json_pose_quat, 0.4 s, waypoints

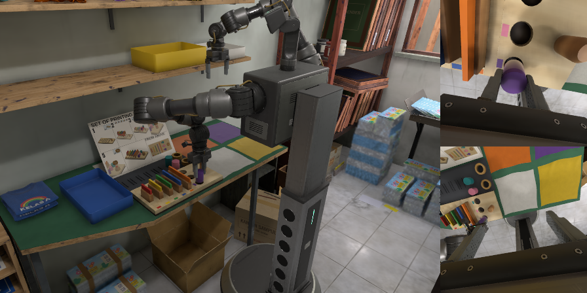R 457 6 490, 0 0 -100, 0 -100 0, 110. L 302 259 82, 0 0 -100, 2 -100 0, 39. Base. Camera -699 1100 895, 64 -62 -46, -69 -72 2
{"right": {"position": [0.457, 0.006, 0.490], "rotation": [0.000, 1.000, 0.000, 0.000], "gripper": 0.110}, "left": {"position": [0.302, 0.259, 0.082], "rotation": [0.001, 1.000, 0.010, -0.001], "gripper": 0.039}, "base": [0.000, 0.000, 0.000]}

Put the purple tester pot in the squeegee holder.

{"left": {"position": [0.303, 0.259, 0.079], "rotation": [0.000, 1.000, 0.013, -0.001], "gripper": 0.033}}
